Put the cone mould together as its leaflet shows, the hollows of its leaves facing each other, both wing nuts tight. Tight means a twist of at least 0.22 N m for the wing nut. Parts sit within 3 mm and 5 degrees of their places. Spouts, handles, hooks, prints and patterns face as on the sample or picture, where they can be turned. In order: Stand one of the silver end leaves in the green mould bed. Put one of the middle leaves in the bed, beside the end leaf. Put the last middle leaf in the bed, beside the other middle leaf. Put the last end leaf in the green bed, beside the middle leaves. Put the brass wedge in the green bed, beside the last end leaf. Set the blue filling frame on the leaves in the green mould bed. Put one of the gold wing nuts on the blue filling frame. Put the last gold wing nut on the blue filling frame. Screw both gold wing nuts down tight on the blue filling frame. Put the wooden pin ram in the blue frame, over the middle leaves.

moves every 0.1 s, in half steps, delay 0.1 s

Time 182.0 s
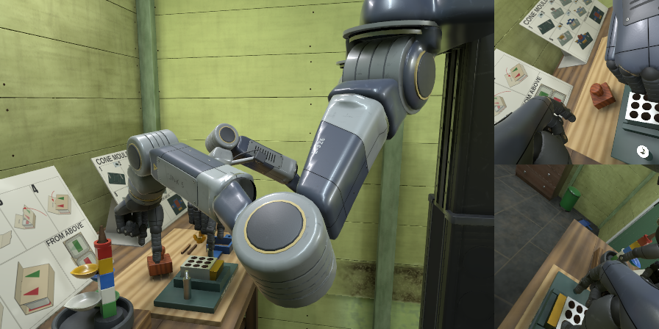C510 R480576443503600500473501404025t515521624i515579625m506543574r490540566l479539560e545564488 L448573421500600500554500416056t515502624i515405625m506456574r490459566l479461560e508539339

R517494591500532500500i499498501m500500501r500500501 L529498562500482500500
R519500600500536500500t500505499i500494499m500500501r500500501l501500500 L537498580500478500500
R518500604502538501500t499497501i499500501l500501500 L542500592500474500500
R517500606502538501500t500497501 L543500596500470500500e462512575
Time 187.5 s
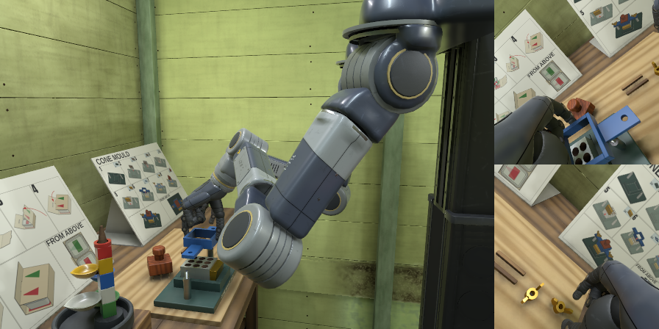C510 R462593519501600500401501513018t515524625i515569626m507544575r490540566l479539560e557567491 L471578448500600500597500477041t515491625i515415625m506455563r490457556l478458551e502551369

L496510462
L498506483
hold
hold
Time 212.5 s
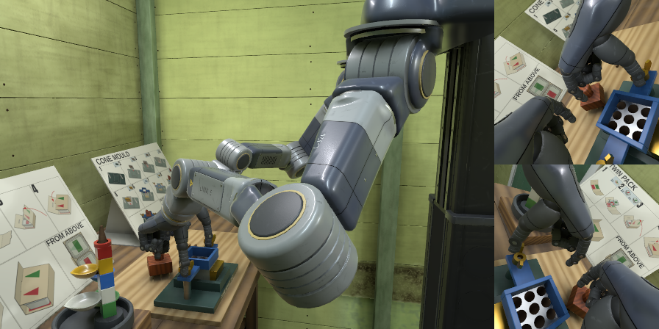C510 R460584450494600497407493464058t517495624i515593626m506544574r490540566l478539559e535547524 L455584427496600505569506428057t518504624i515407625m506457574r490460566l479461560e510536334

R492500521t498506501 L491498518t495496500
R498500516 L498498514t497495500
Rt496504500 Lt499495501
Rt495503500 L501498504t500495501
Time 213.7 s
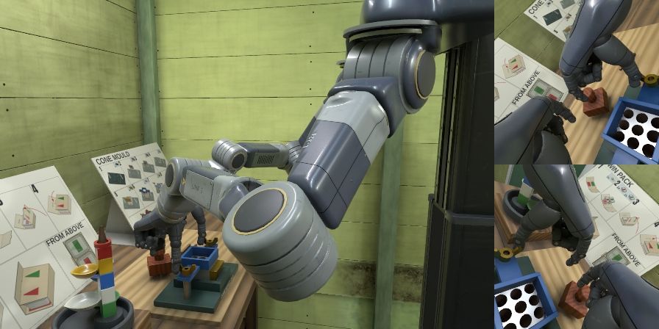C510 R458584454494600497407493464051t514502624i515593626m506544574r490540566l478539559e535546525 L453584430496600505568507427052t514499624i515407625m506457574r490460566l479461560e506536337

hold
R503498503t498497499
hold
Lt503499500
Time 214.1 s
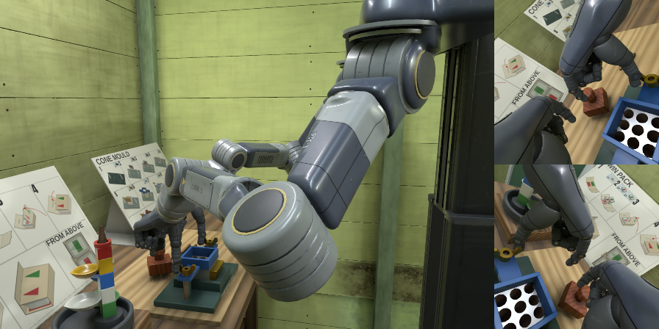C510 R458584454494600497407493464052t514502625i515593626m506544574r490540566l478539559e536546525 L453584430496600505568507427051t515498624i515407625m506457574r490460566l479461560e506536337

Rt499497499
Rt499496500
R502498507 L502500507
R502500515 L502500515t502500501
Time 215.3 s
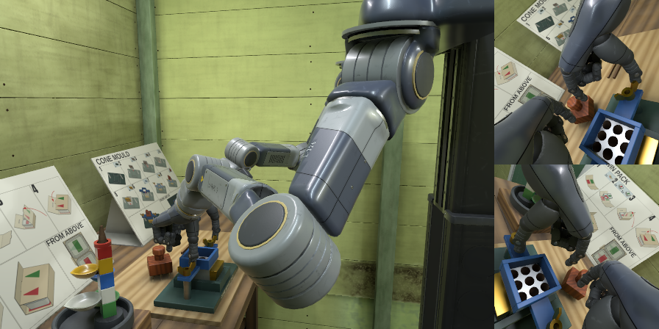C510 R467584459493600497407493464054t512499624i515593626m506544574r490540566l478539559e544548529 L462584435495600505568507427048t516495625i515407625m506457574r490460566l479461560e508540340

R508500471t504499500 L506500470t500505499
R498498475 L498500477
R496498482t505501501 L494500484t497505499
R496496491t505503501 L497498489t496505499
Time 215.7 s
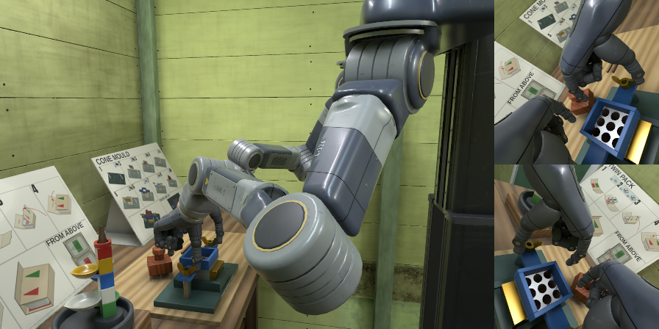C510 R468584454494600497407493463057t513496624i515593626m506544574r490540566l478539559e543550527 L462584430495600505569507428050t519497625i515407625m506457574r490460566l479461560e512539335

R497482495t504504501 L498484493t495505499
R501466498t503503501i500498500 L499466496t495498500i500504500
R501462498500494500500t501503501i500489500 L499462496t496488500i500512500
R502468499502484501500t500503501i500489500e480472520 L501468496500496500500t496487500i500513500
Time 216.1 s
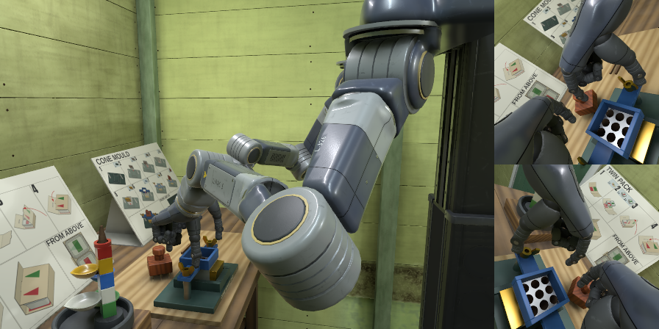C510 R468579453494600497407493463056t516497624i515592626m506544574r490540566l478539559e541549526 L462580429496600505569507428050t518498624i515409625m506457574r490460566l479461560e511537334

R503482503502466499500i500489500 L503482495498484499500t498489500i500512500
R505494505501450498500t499500500i500489500 L508492494498472499500t499490500i500512500
R508500510501434498500t499499500i500488500 L510498492499464498500t500490500i500512500
R510500511501422498500i500488500 L509498490499458498500t500491500i500512500e504528526
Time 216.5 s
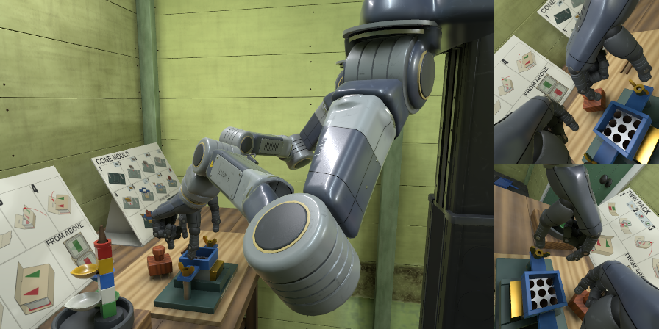C510 R468577453496600497423495437047t515498625i515577626m506544574r490540566l478539559e537541532 L463577427496600504579506439027t515484624i515425625m506457574r490460566l479461560e511539335

R508498508501416498500t500508501i501493499 L509498490497456497500t500491500i500505500
R507498506500414500500t500501500i500497500 L507500487497456495500t501500500i500503500
R509498506500410500500t501508500i500497500 L508500486499456496500t501485496i502516495m500500498r500500499l500499498
R511498507501408498500t500507499 L510500486499456498500t500498500i500502500m500499500r500500501l500499500
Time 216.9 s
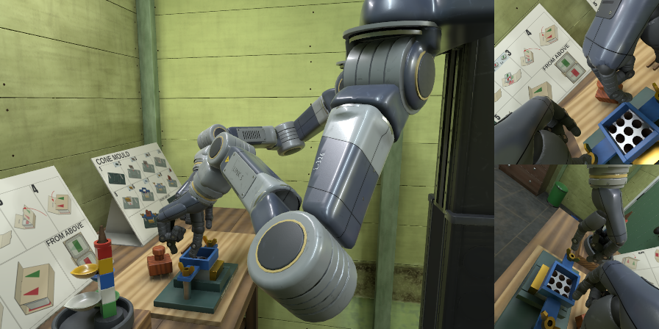C510 R470577455499600496476496403040t515501625i516568625m506544574r490540566l478539559e531532536 L464577425498600501595502469016t515476624i515433625m506457574r490460566l479461560e512545342

R511496505502406501500t500508499 L509506490499462498500t501485496i502514496m500500498r500500499l500500499
R511498505502404501500t500509500 L508518494499474498500t500503501i499493502m500500501r500500501l500500501
R511500505502404501500t500512500e432462438 L505528495499486498500t500503501e506506508
R509498504501406502500t500513500e436458436 L503536497
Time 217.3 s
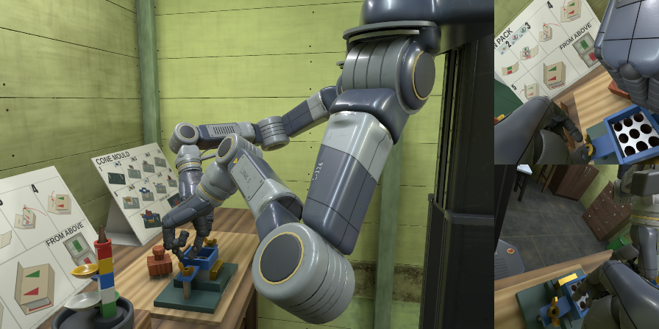C510 R472576457502600498546497411029t515511625i515566626m506544574r490540566l478539559e518526527 L466579423500600500600500493003t516467623i516441624m506457573r490460566l479461559e514551348

R511498507501406502500t500513500e445462434 L502530499
R513500507501408502500t500506499i500493498e453468434
R511498507501418502500t501520494i503478492m500500498r500500498l501500498e465474443 Li500499500
R509498506502434501500t500503500i500501500m500500501r499500500l501500500e475480454
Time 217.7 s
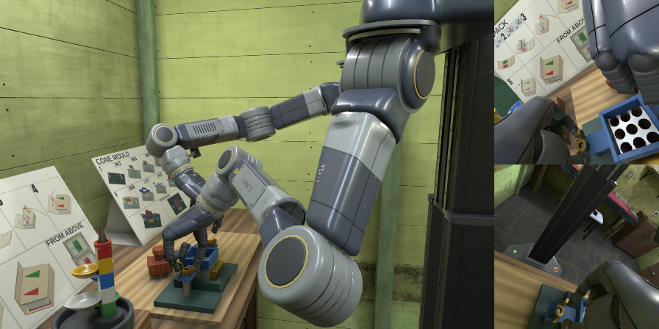C510 R473576458501600499593499462013t515525624i516562625m506544574r490540566l478539559e506518513 L466584422500600500600500494011t515472624i515435625m506457574r490460566l479461560e516551347

R505508505502452501500t501509498i501496499m500500499r500500499e484488465
R503520505499468502500t502516495i502490496m500500497r500501498l500500498
R503528503499484502500t500497502i499507502m500500501r500500501l500500501
R504536501t499492503m500500502
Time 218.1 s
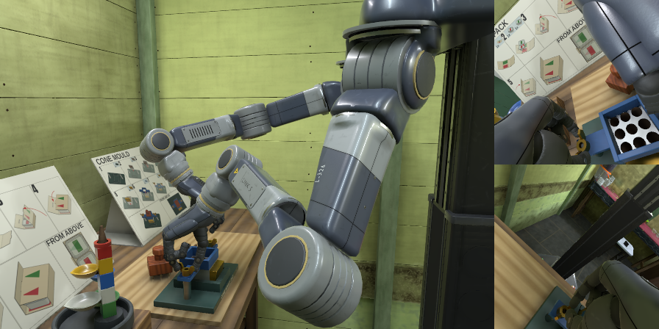C510 R474579459500600500600500495000t517540621i518551621m506544572r490541564l479539558e503516506 L466584422500600500600500494011t515472624i515435625m506457574r490460566l479461560e516551348

R504528501500500500500m500500502
R503514503t500493501
Rt500496500i499502500
Rt500498500
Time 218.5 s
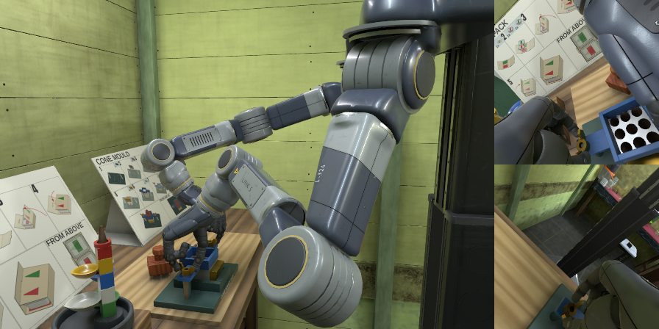C510 R474584459500600500600500495011t515528624i516565626m506544574r490540566l479539560e503518504 L466584422500600500600500494011t515472624i515435625m506457574r490460566l479461560e516551347

Rt501500500
R502498499500508500500t500501500 L502498501500508500500
R505498497500518500500 L502498499500520500500
R504500499500538500500 L502498499499540502500
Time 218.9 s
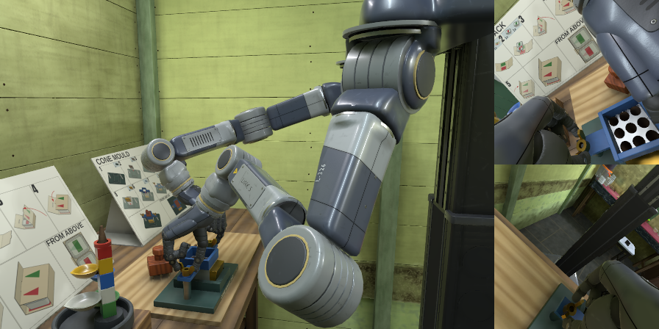C510 R474584459500600500600500491012t515528624i515565625m506544574r490540566l479539560e503518504 L466584422500600500599500490011t515472624i515435625m506457574r490460566l479461560e516551347

R504500501500560500500e521514545 L502500501500562500500t499498500i500501500
R504498501500576500500t501501500 L502500501500576500500t499493499i501506499m500500499r500500498l500500499e484432434
R502498501500582500500 L504500501500582500500t499488497i501511497m500500497r500500497l500500497
R502500501500582500500t503502500 L504500501500584500500t499487497i502512497l501500497
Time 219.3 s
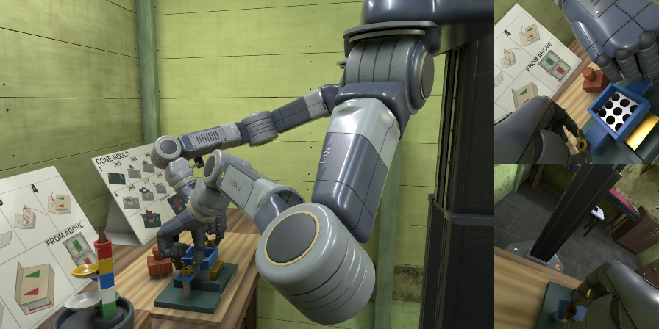C510 R475584459500600501584500446013t513527624i515565625m506544574r490540566l479539560e508522514 L466584422500600499583499444010t517471624i515435625m506457574r490460565l478461559e515541335

R502500501499580502500t504502500e554530560 L504500501501584498500t499492498i502510498m500500497r500500497
R502498501499578502500 L504498501502580499500t497497499i501506499m500500497r500500497l501499498
R502498501500574500500t506503500 L502498501502574501500t497499499i501505499m500500497l500500498
R502498501500564500500t507503500e548522536 L503498503502566501500t495501500i500503499m500500497r500499498l500500498
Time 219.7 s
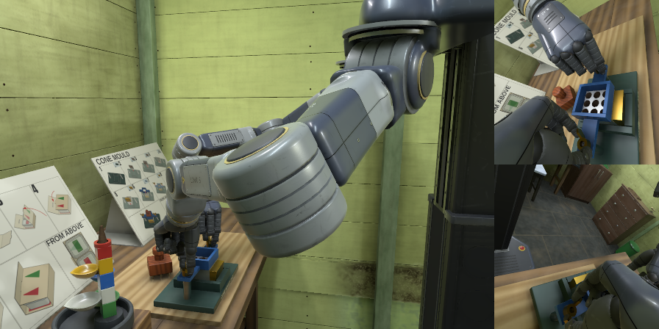C510 R475584459500600500539500408013t511527624i516566625m506544574r490540566l479539560e519528527 L465584422500600499536499407007t521468624i515435625m507456570r490460562l479460556e505520327

R502498501498548499500t508503500 L505498503502550501500m500500499l500500499
R500498500498530499500t510504500i498499500 L506498502500532500500t493501500i500502499m500500501r500499500l500500501
R501500498500514500500t512504500 L506498502501516498500m500500502r500500502
Lt492501500m500500502l500500502
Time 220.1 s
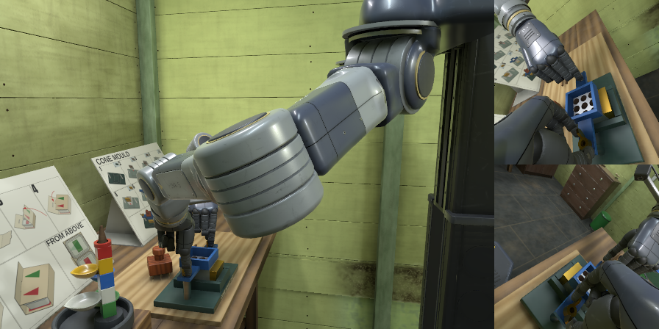C510 R475584459501600500510500401013t510527624i516565626m506544574r490540566l479539560e528532532 L465584422500600500507500400008t524469624i515434625m507456569r490459561l479460555e501517330

R502498501t513505500i497500500 Lt492500500i501504500m500500502
Rt514506499 L508498502t492496499i501507499m499500500
R502500501499494502500t515506499i497500499 L508498502500494500500t492495499i501509498m500500497r499500497l500499498
R502500501499470502500t515506499 L508498502500470500500t492497499i501506498
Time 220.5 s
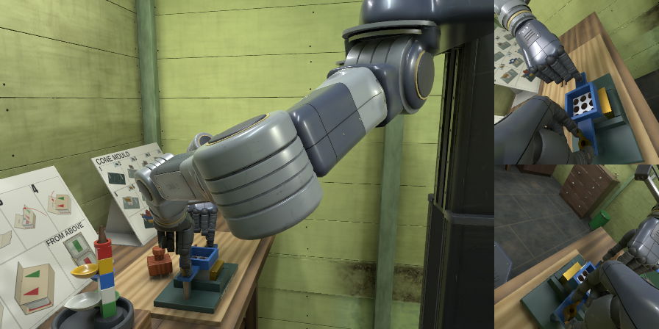C510 R475584459501600500511500401013t511527625i515565626m506544574r490540566l479539560e528533533 L465584422500600500507500400008t524469624i515435626m506457570r490459562l479460557e501517330

R502500501502450501500t515504499i497502499e453476473 L506500500498450499500m500500498r500500498
R502500499500438500500t514503499 L506500500498438499500t494500500i501502500m500500502r500500502l501501501e513506491
R506494500500444500500 L504488501500444500500t496504500i500499500m500500505r500502503l500500502
R508484500500470500500i498501500 L503466503502470501500t497506501i500496501r500502504l501502503
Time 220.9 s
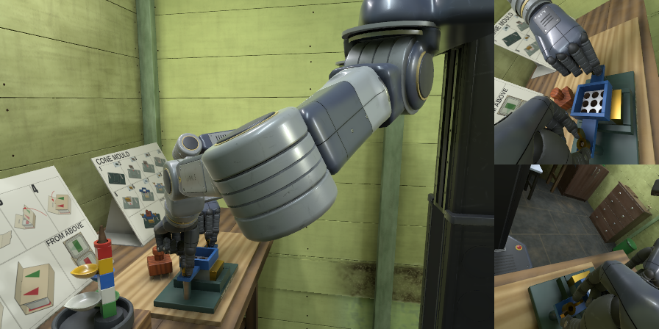C510 R474584458500600500548500412012t520528624i515567625m506544574r490540566l479539560e520529527 L466584422501600499544499410007t517468624i516437625m507457569r490459561l479460555e503517327

R508476502t505502499i500501500 L507444498t498510500i499492500m500500505r500501503l501502503
R507470504t502502499i500500501 L518426486t499516500i500485500m500500502l501501503e506456479
R499470502501506498500t500495499i500507500 L534426472499504502500t500517500i500483500m499500502r500499501e521448468
R478480496500518500500t493490500i500508500 L547444457r500499501
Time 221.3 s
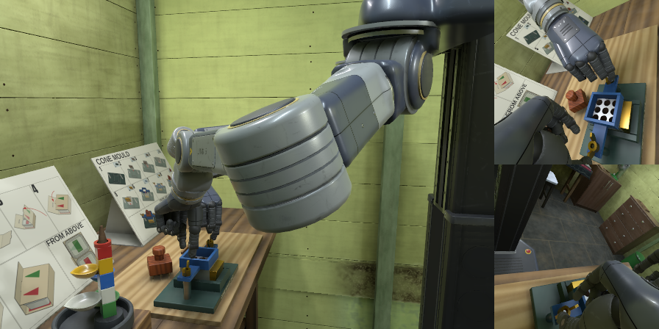C510 R474579459500600500554500416012t525529624i515568626m506544574r490540566l479539560e517526526 L468571420500600500551500414025t515481624i515425625m507457574r490461565l479461559e506514324

R455492492500534500500t491490501 L555464448500506500500r500499501
R430500490500550500500e485492486 L556484445501506498500t500502500
R414504490500560500500 L553496450499506498500
R409512490500562500500t498499500 L543500462
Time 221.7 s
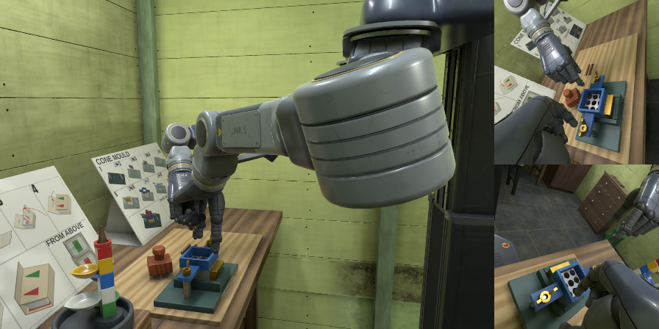C510 R462577457501600500527500404026t516518624i515576625m506544574r490540566l479539560e515524524 L480565408500600500548500412039t515491624i515416625m506457574r490460566l479461559e520506315

R418516491500558500500 L529500475500502500500
R436516493501546502500 L515500490
R458512495501532502500
R482506497499516502500
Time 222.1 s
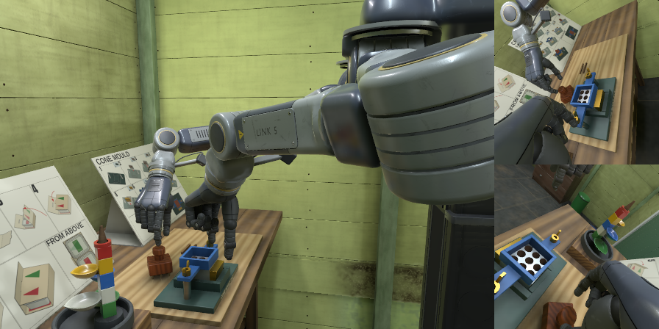C510 R445581455501600500488500401027t515518624i515576625m506544574r490540566l479539560e512524519 L485565404500600500546500411039t515491624i515416625m506457574r490460566l479461559e530504311

hold
hold
hold
hold
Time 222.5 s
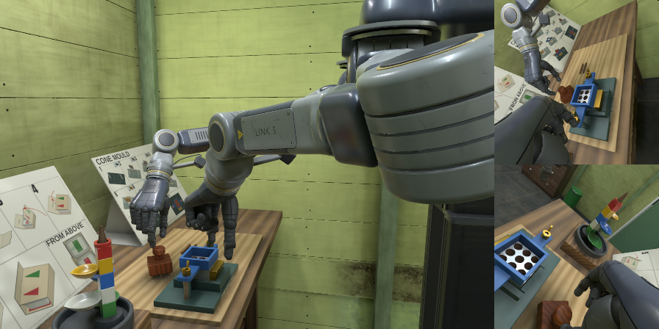C510 R444581454500600500484500401027t515518624i515576625m506544574r490540566l479539560e511525518 L485565404500600500546500411039t515491624i515416625m506457574r490460566l479461559e530504311

hold
R503500503
hold
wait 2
R502506501e498494499
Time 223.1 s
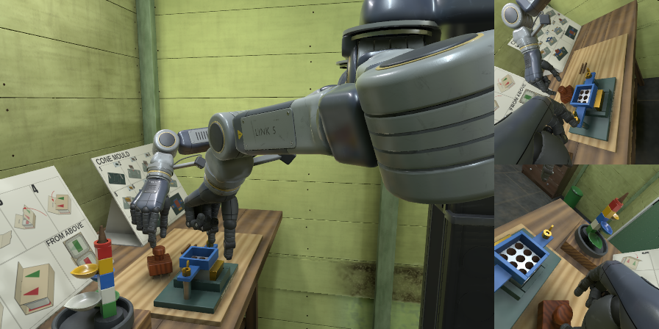C510 R444581455500600500484500401027t515518624i515576625m506544574r490540566l479539560e512525518 L485565404500600500546500411039t515491624i515416625m506457574r490460566l479461559e530504311

R499514502t500504500i500496500
R499520502t500505500i500495500
R502524501t500505500i500495500
R504520501t500504500i500495500
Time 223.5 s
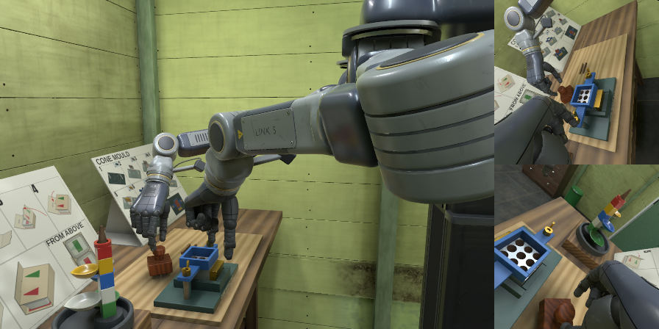C510 R444584455500600500484500401023t515521624i515573625m506544574r490540566l479539560e511525518 L485565404500600500546500411039t515491624i515416625m506457574r490460566l479461559e530504311

R504514501t500504500i500495500
R504510501t500504500i500495500
R502506501t500504500i500495500
R502502501t500504500i500495500
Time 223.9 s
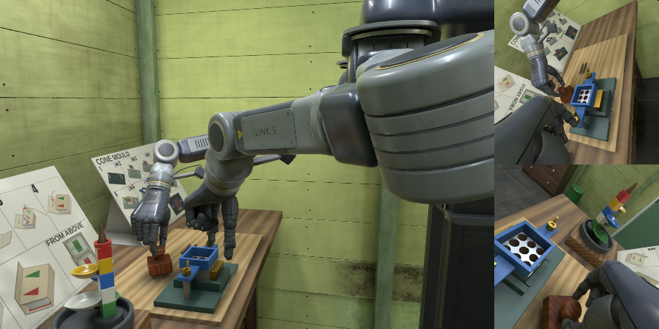C510 R444588455500600500484500401016t515525624i515567626m506544574r490540566l479539560e512527517 L485565404500600500546500411039t515491624i515416625m506457574r490460566l479461559e530504311

Rt500504499i500495499
R504498501t501512497i502488496m500500498r500500498l500500498
R504492501t501520494i503481493m500500497r500500497
R502474501t502521493i504480492m500500497l501500497
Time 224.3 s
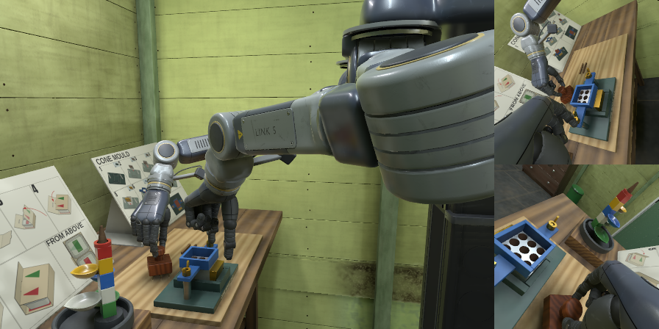C510 R444588455500600500484500401013t515526624i515565625m506544573r490540565l479539559e512527516 L485565404500600500546500411039t515491624i515416625m506457574r490460566l479461559e530504311

R502452501t502522493i503480493m500500497r500500497
R511432497500506500500m500500497r500500497l501501497
R521420491500512500500m500500497e505470535
R538422483500522500500m500500497r500500497l500500498e513470543
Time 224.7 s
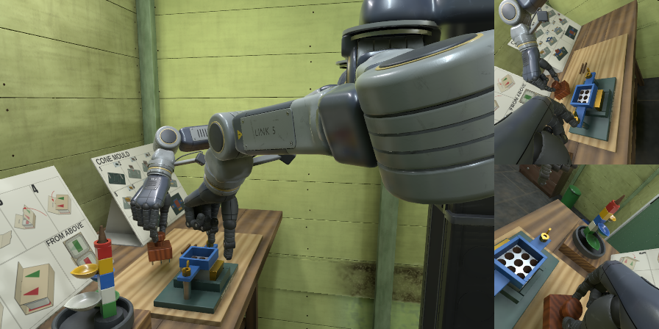C510 R445577454500600500481500402012t515527624i515565625m506544569r490540562l479540556e512524520 L484565404500600500546500411039t515491624i515416625m506457574r490460566l479461559e530504311

R552434475500532500500m500500497l500500498e519476544
R557462472500536500500m500500497r500501497l500500498e521488537
R560486470500536500500e519494528
R560496468500536500500m500501497r500501498l500501498e515496521
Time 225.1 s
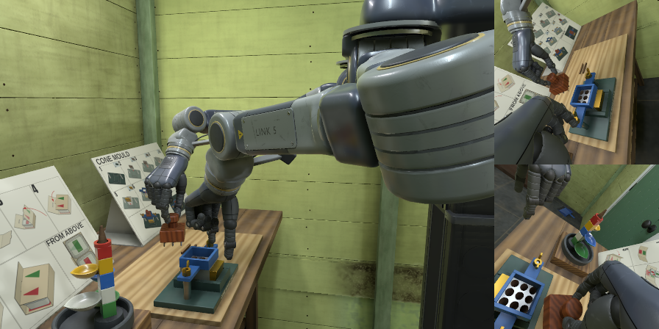C510 R456566448500600501459500409012t515527624i515565625m506544565r490540559l479540553e516519529 L485565404500600500546500411039t515491624i515416625m506457574r490460566l479461559e530504311

R558498468499536498500e509498513
R553498471499534498500
R543500478498528499500r500501499l500501499 L502498501
R528506487500518500500
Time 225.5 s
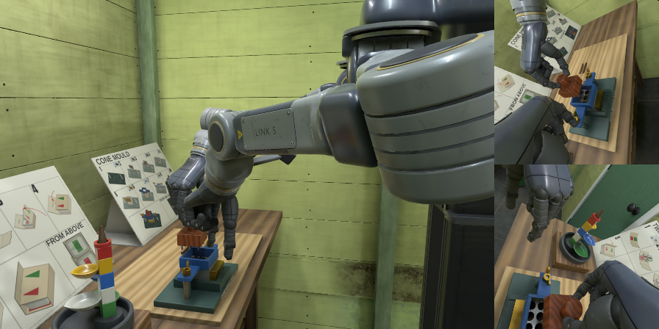C510 R467566442500600500437500422012t515527624i515565625m506545563r490541557l478541552e518519532 L485565404500600500546500411039t515491624i515416625m506457574r490460566l479461559e530504311

R514512495500508500500
R506520500r499501499
R504522501
R502512501
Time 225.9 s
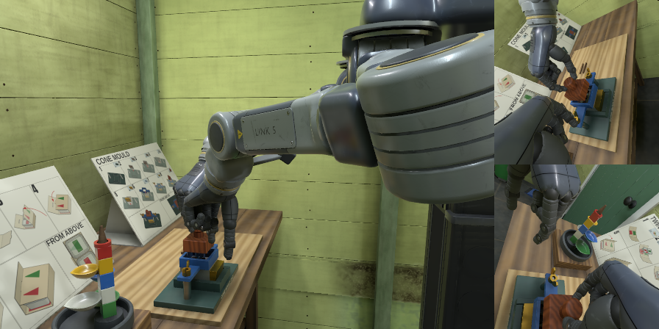C510 R470569440500600500432500426012t515527624i515565625m506545563r490542556l478542551e519521532 L484565404500600500546500411039t515491624i515416625m506457574r490460566l479461559e530504311

hold
hold
R501502502
R501504502501498498500
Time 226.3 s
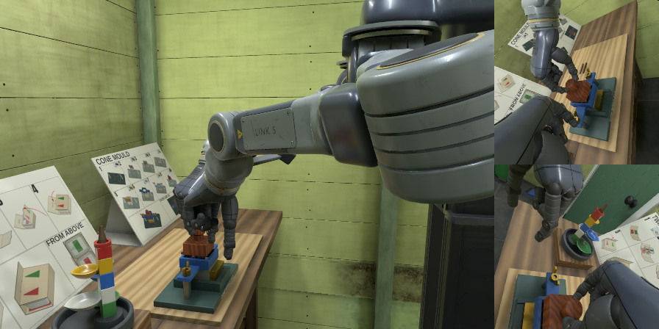C510 R470570440500600500433500426012t515527624i515565625m506545563r490542556l478542551e519522531 L485565404500600500546500411039t515491624i515416625m506457574r490460566l479461559e530504311

R501506502
R501508502
R504514501
R504518501e502502501
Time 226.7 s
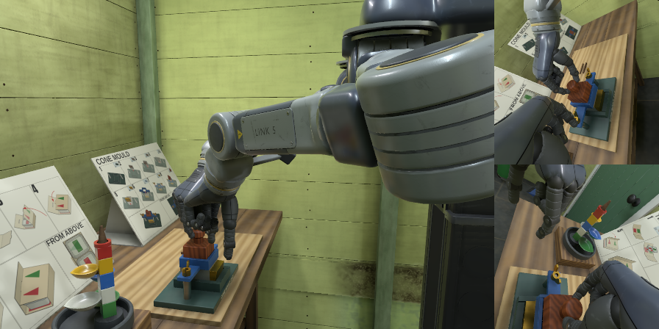C510 R470572441501600500433501426012t515527624i515565625m506545563r490542556l478542551e519523531 L484565404500600500546500411039t515491624i515416625m506457574r490460566l479461559e530504311

R504516501
R501512502
R502510501
R502506501t501516495i503484495r500501500
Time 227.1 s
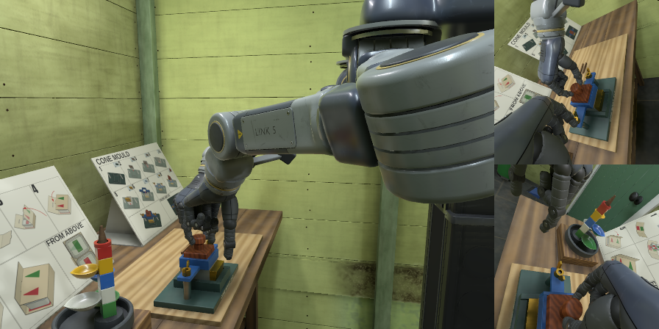C510 R470576441501600500433501426012t515527624i515565625m506545563r490542556l478542551e520524531 L485565404500600500546500411039t515491624i515416625m506457574r490460566l479461559e530504311

R502504501t500505499i501495499r500501500
R502502501t500499500i500501500r500499500
Rt500498500i499502500r500499500
R504492501t500497500i499503500
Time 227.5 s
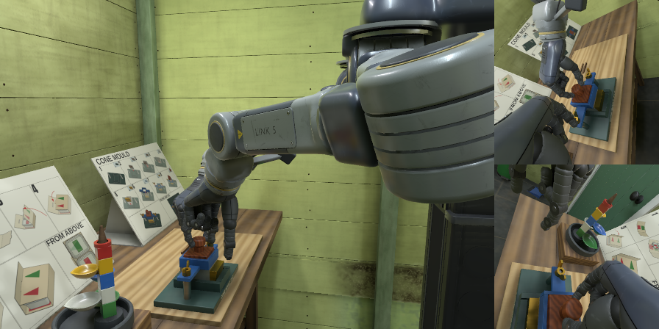C510 R470577441501600500433501426015t515525624i515566625m506545563r490542556l478542551e520524531 L485565404500600500546500411039t515491624i515416625m506457574r490460566l479461559e530504311

R505468503t500496500i500504500
R510446509i500504500m500499503r500499502l500499501
R525446523t500490500i500512500m500499506r500499506l501497503
R542454538t500487500i500514500l500499504e527476540
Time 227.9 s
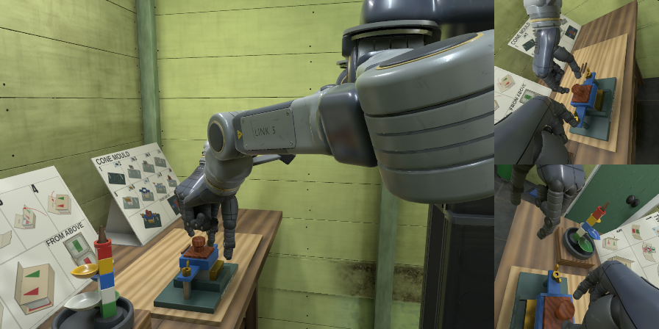C510 R471569442501600500433501426021t515522624i515571625m506544564r490541557l478541551e520522532 L484565404500600500546500411039t515491624i515416625m506457574r490460566l479461559e530504311

R557474550m500500506l501499503
R564492556m500500506r500500502l500501504
R567498559500500500500r500500502l501499504
R565500559r500500502l501499504e582498551
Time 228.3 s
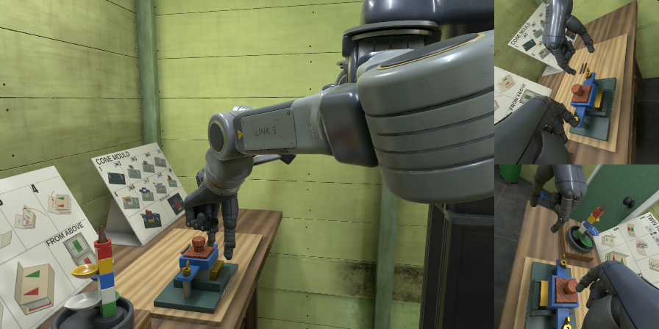C510 R483565453501600500433500426039t515510624i515584625m506544572r490541562l478540556e530520543 L485565404500600500546500411039t515491624i515416625m506457574r490460566l479461559e530504311

R564500556500500500500r500500502e584494543
R561500551r500500502e585494537
R547500539e568492526
R530500527r500500501e543490516
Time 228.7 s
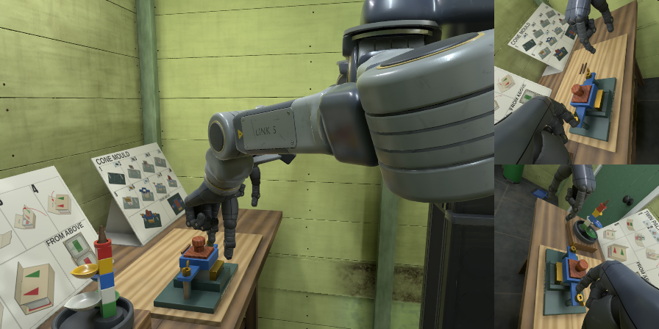C510 R497565465500600500433500426040t515509624i515584625m506544574r490541565l479539559e549519552 L485565404500600500546500411039t515491624i515416625m506457574r490460566l479461559e530504311

R513500512
hold
R500498500500502500500
R502498501
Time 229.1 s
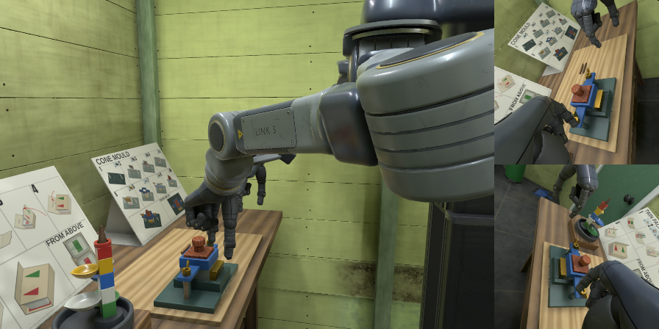C510 R499565467500600500433500426040t515509624i515584625m506544574r490541565l479539559e555518555 L484565404500600500546500411039t515491624i515416625m506457574r490460566l479461559e530504311

hold
hold
hold
hold
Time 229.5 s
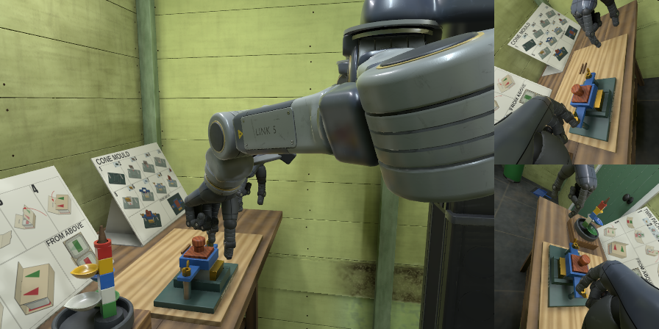C510 R499565468500600500432500426040t515509624i515584625m506544574r490541565l479539559e556518555 L485565404500600500546500411039t515491624i515416625m506457574r490460566l479461559e530504311

hold
hold
hold
hold
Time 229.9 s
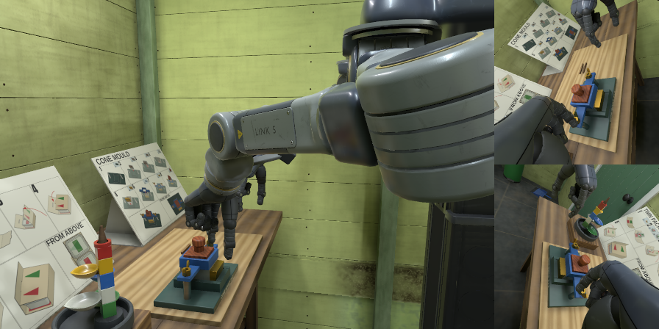C510 R499565468500600500432500426040t515509624i515584625m506544574r490541565l479539559e556518554 L485565404500600500546500411039t515491624i515416625m506457574r490460566l479461559e530504311

hold
hold
hold
hold
